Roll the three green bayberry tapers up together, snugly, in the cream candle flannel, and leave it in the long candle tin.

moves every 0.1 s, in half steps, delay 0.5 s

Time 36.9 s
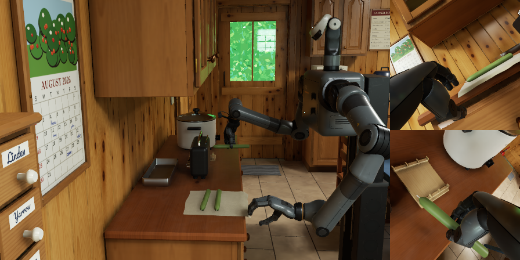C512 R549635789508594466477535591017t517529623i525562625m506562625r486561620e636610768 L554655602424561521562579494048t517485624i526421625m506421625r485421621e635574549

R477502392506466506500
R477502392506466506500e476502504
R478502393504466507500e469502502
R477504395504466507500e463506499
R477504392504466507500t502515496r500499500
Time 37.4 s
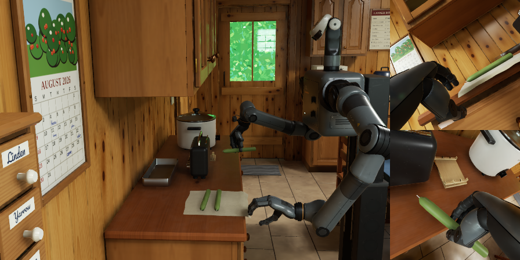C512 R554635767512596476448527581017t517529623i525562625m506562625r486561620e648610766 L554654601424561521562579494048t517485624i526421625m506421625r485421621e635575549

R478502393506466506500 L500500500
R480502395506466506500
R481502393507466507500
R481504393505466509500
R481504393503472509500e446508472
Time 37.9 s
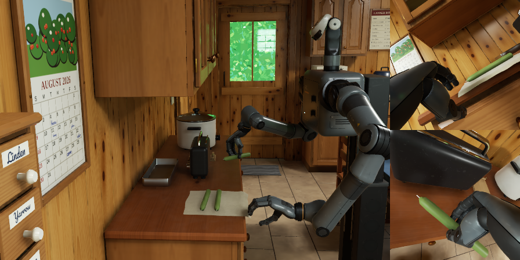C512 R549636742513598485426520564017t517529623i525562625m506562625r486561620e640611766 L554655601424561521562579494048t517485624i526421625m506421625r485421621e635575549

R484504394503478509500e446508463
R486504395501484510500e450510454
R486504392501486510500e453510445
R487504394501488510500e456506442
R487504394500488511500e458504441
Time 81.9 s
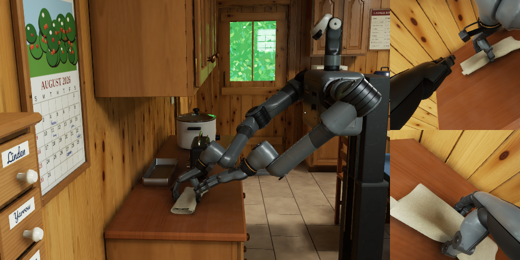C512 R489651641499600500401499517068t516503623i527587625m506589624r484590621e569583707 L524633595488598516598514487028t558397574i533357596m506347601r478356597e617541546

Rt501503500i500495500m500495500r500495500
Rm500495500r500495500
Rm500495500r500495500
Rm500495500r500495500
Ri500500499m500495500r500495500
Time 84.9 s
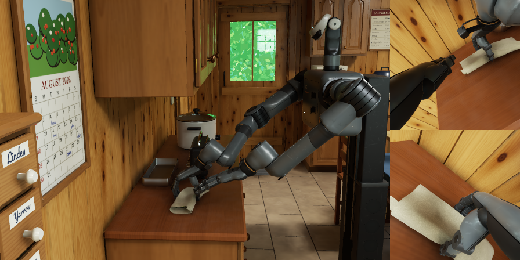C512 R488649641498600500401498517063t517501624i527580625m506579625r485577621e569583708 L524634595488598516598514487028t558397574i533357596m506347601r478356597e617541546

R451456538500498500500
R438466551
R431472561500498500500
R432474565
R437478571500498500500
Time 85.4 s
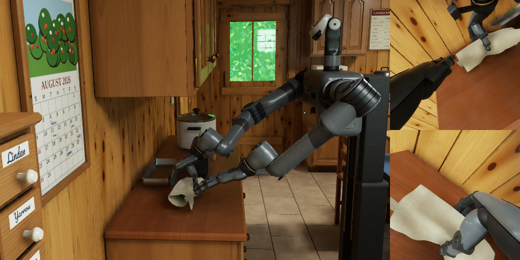C512 R485637643498600500401498517063t517501624i527580625m506579625r485577621e565579712 L524634595488598516598514487028t558397574i533357596m506347601r478356597e617541546

R446478577
R457484585500498500500e489486544
R465486591500496500500e492490558
R475490593e496494565
R485494594500498500500
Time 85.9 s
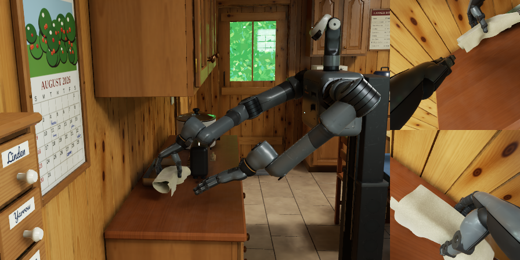C512 R469629657499600500401499515063t517501624i527580625m506579625r485577621e562573715 L524634595488598516598514487028t558397574i533357596m506347601r478356597e617541546

R492496596500496500500
R496496595
R499498598500498500500
R499498598501498499500
R499498598
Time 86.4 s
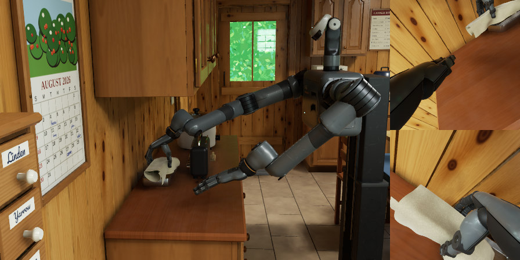C512 R459626681499600500401499512063t517501624i527580625m506579625r485577621e560570727 L524634595488598516598514487028t558397574i533357596m506347601r478356597e617541546

R499498595500496500500e516492557
R499498586e514490550
R500496575499498499500e513492537
R500498558e511494526
R500498541
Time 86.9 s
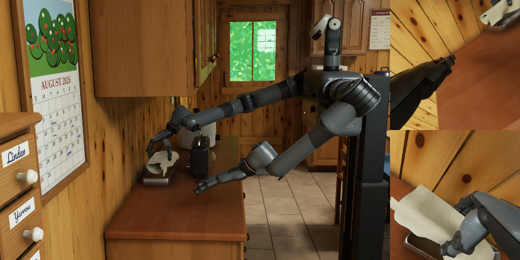C512 R458625707499600500400499510063t517501624i527580625m506579625r485577621e563571746 L524634595488598516598514487028t558397574i533357596m506347601r478356597e617541546

R501500518
R500498506
hold
hold
hold
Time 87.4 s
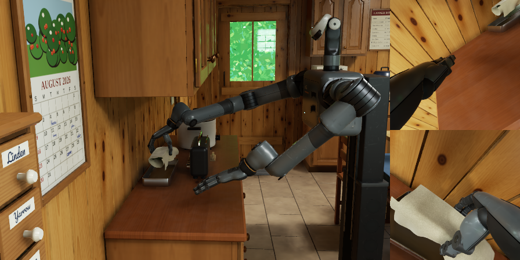C512 R457625726500600499400500508063t517501624i527580625m506579625r485577621e566569757 L524634595488598516598514487028t558397574i533357596m506347601r478356597e617541546

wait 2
R506498500 B502500500
R513498499 B505500500
R518498499 B509500500
R521500499500498500500 B512500500
R524502502 B513500500
R525500501 B512500500
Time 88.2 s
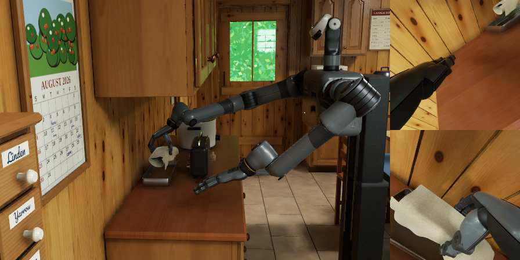C512 R457625728500600500400500508063t517501624i527580625m506579625r485577621e567569758 L524634595488598516598514487028t558397574i533357596m506347601r478356597e617541546

R524498499 B511500500
R521496499 B509500500
R513496499 B505500500
hold
hold
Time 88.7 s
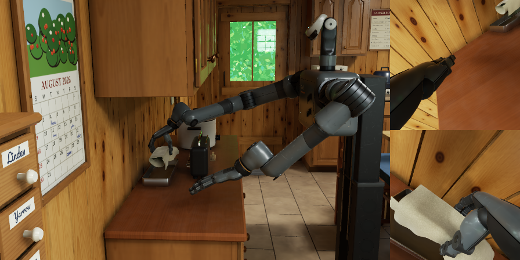C512 R457625728500600500400500507063t517501624i527580625m506579625r485577621e565570764 L519634595488598516598514487028t558397574i533357596m506347601r478356597e612541546

hold
hold
hold
hold
hold
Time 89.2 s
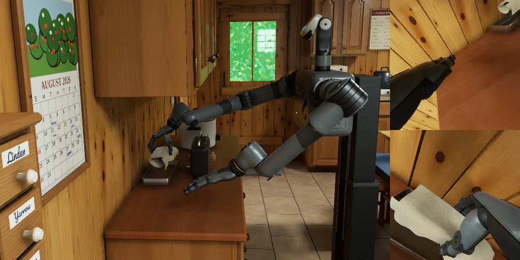C512 R457626728500600500400500507063t517501624i527580625m506579625r485577621e564570767 L515634595488598516598514487028t558397574i533357596m506347601r478356597e609541546

hold
Re503510497
R501496499e506532489
R500498497e509550478
Re512558469
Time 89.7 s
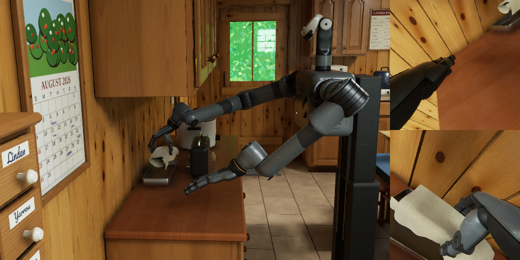C512 R457625728500600500400500507063t517501624i527580625m506579625r485577621e564570767 L516634595488598516598514487028t558397574i533357596m506347601r478356597e609541546

R500498500e512556464
R500498500501500501500e511552459
R500496500e510548455
Re508546448
Re507540444
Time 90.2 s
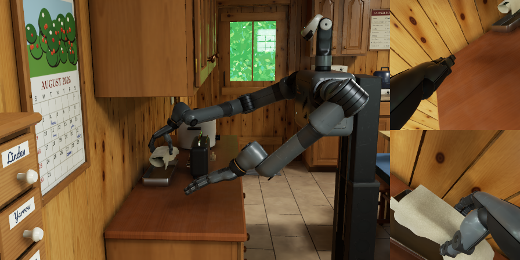C512 R458625728500600499400500507063t517501624i527580625m506579625r485577621e565576764 L516634595488598516598514487028t558397574i533357596m506347601r478356597e609541546

R500498500e504534441
Re503528439
Re503522445
hold
hold
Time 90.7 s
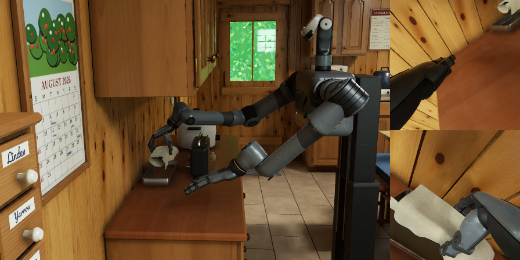C512 R457625728500600499400500507063t517501624i527580625m506579625r485577621e568590753 L516634595488598516598514487028t558397574i533357596m506347601r478356597e609541546

hold
hold
hold
hold
hold
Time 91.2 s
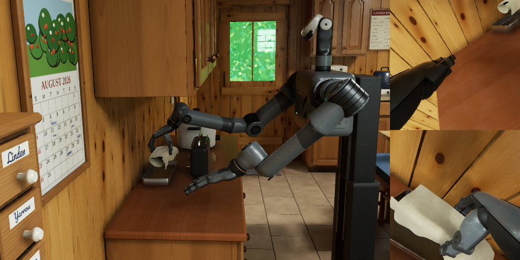C512 R458625728500600499400500507063t517501624i527580625m506579625r485577621e569597740 L516634595488598516598514487028t558397574i533357596m506347601r478356597e609541546

R497494500e500502480
Re498504460
R501498499e500506453
R504502499e502506465
R503502500e502502482
hold
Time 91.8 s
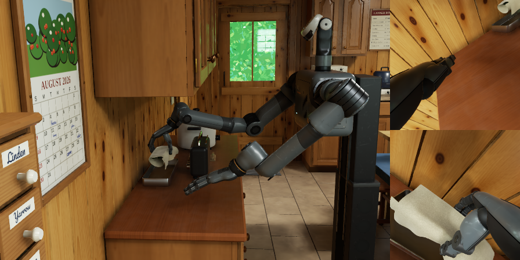C512 R457625728500600500400500507063t517501624i527580625m506579625r485577621e569597740 L516634595488598516598514487028t558397574i533357596m506347601r478356597e609541546

hold
hold
hold
hold
hold
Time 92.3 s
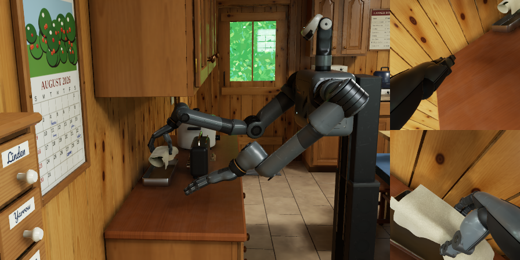C512 R458625727500600499400500507063t517501624i527580625m506579625r485577621e569598731 L516634595488598516598514487028t558397574i533357596m506347601r478356597e609541546

R503498506 B500500501
R503498509500502500500 L503500497 B500500504
R503498509 L504500493500498500500 B500500507
R504498507 L507498487 B500500511
R507498513500502500500 L510498485500496500500 B500500514
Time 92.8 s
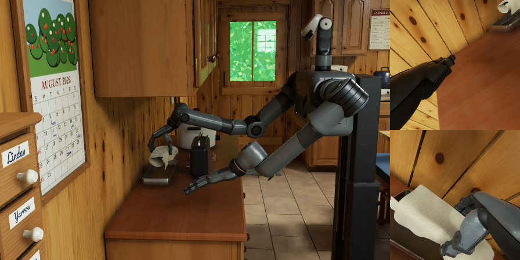C512 R458626728500600499400500507063t517501624i527580625m506579625r485577621e569598731 L516634595488598516598514487028t558397574i533357596m506347601r478356597e609541546

R508496520500504500500 L510500488 B500500517
R509496527500504500500 L510500490500498500500 B500500518
R512498536500506500500 L506498492500498500500 B500500519
R513500546500508500500 L504500493 B500500520
R514498550500508500500 L504500496 B500500522
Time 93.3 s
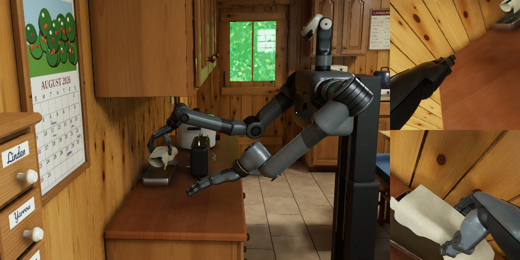C512 R457626727500600499400500506063t517501624i527580625m506579625r485577621e568598731 L518634592488598515598514489028t558397574i533357596m506347601r478356597e612540545

R516498551501508499500 L506500494500498500500 B500500523
R516498551501508499500 L506500494 B500500524
R517496553500508500500 B500500523
R517498556500508500500 B500500523
R516498560500508500500 L500498503 B500500521
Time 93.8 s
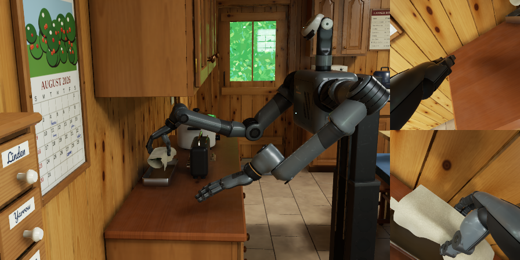C512 R456626722500600499400500504063t517501624i527580625m506579625r485577621e566600729 L526634580487598514599514499028t558397574i533357596m506347601r478356597e622539544

R516500557500508500500 L498498504 B500500520
R516498554500508500500 L496500504500502500500 B500500519
R516498551501508499500 L496500504 B500500517
R513498546501508499500 L496500504 B500500515
R512498541500506500500 L494500506500502500500 B500500512
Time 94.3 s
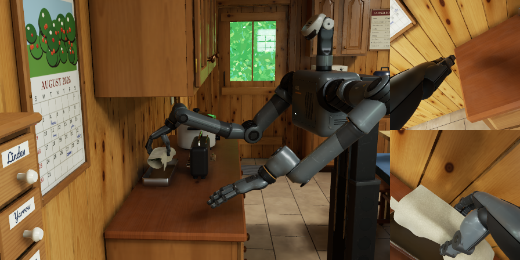C512 R456625720500600499400500503063t517501624i527580625m506579625r485577621e565603727 L536634569485598513599514508028t558397574i533357596m506347601r478356597e634539542

R510498537500506500500 L493500510 B500500510
R511498534500506500500 L493498510500502500500 B500500506
R508498526500504500500 L490498510 B500500503
R507498521500502500500 L490498510499502501500
R504498516500502500500 L491500508499504501500
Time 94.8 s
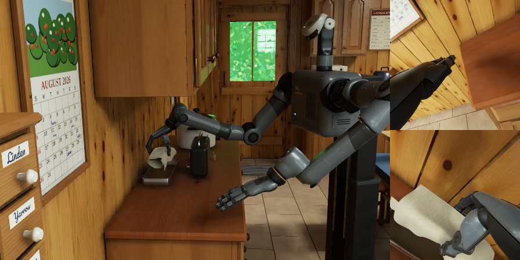C512 R456626722501600500400501504063t517501624i527580625m506579625r485577621e565605727 L541634564485598512598514514028t558397574i533357596m506347601r478356597e642539542

R504498510 L494500506
R503498506 L497500503
hold
hold
hold
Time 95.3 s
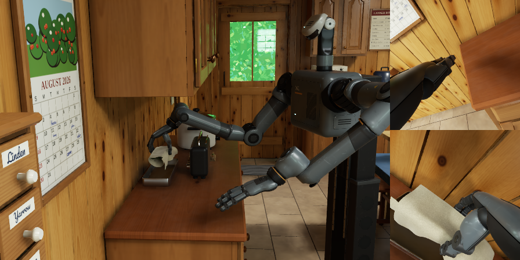C512 R457625726500600499400500506063t517501624i527580625m506579625r485577621e565607729 L541634564484598512598514514028t558397574i533357596m506347601r478356597e643541542

L500498500
L500494500
R500500500e503490500 L501488499e500488500
Re506484500 L503482500e500482500
Re507480499 L501478501e500478500
R503500500e507478499 L501476501e499476499
Re508474500 L500468500e500468500
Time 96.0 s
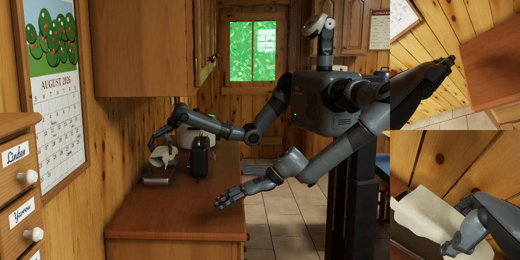C512 R458626728500600499400500507063t517501624i527580625m506579625r485577621e566607729 L540633565484598512598514512028t558397574i533357596m506347601r478356597e643541542

Re510470499 L500464500e500464500
Re509468497 L500462500e500462500
Re509466497 L501460499e500460500
Re507464499 L501458499e500458500
Re507462499 L500456500e500458500
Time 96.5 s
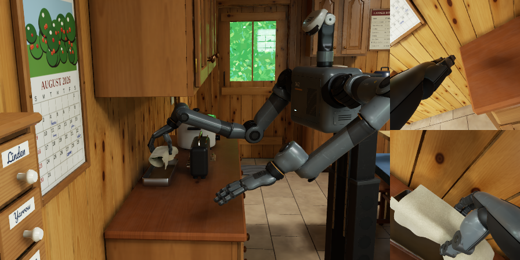C512 R458626728500600499400500507063t517501624i527580625m506579625r485577621e567603729 L540629565484598512598514512028t558397574i533357596m506347601r478356597e643536542

Re507462499 L500456500e500458500
Re507462499 L501458501e500456500
Re504462499 L501458501e500458500
Re503462497 L500460500e500460500
Re503462497 L501464499e500462500
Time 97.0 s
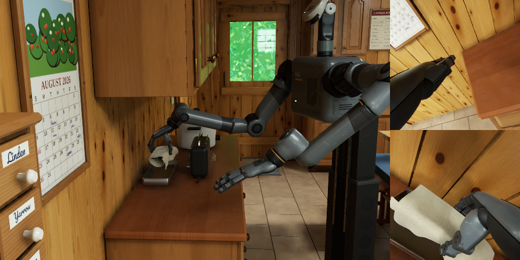C512 R458626728500600499400500507063t517501624i527580625m506579625r485577621e569594729 L540619565484598512598514512028t558397574i533357596m506347601r478356597e643526542

Re501466499 L501468499e500466500
R500496500e501470499 L500472500e500472500
Re501476499 L500476500e500476500
Re501482499 L500480500e500480500
L501486501
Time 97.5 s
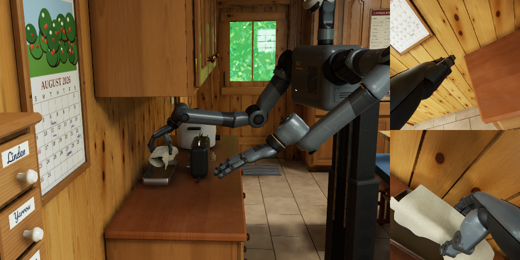C512 R458626728500600499400500507063t517501624i527580625m506579625r485577621e571584728 L540607565484598512598514512028t558397574i533357596m506347601r478356597e643514542

L503492500
L501496499
hold
hold
R494512497500500503500
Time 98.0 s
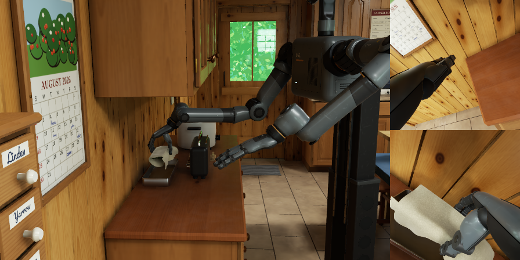C512 R458626728500600499400500507063t517501624i527580625m506579625r485577621e571576728 L539600565484598512598514512028t558397574i533357596m506347601r478356597e642507542

R489530494501500507500
R486542491501498507500
R486542491503498509500
R490538493
R496534496500500503500
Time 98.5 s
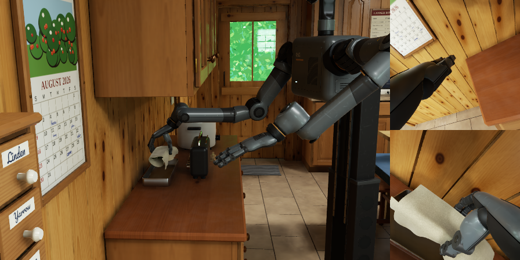C512 R458626728500600499400500507063t517501624i527580625m506579625r485577621e571576728 L540599565484598512598514512028t558397574i533357596m506347601r478356597e643506542

R503530500499500499500
R508530500499500496500
R508526500500500492500
R511524500500500489500
R511524500500500489500
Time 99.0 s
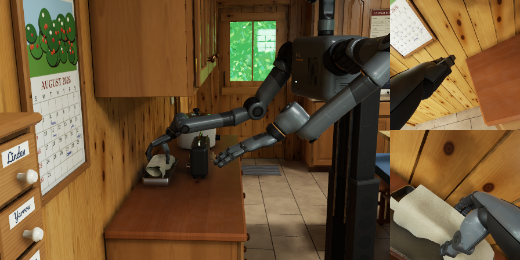C512 R454637726494600501400494506063t517500624i527580625m506579625r485577621e569575726 L539599565484598512598514512028t558397574i533357596m506347601r478356597e643506542

R510524499499500487500e480480494
R506520500499500487500
R504518502500500489500
hold
hold
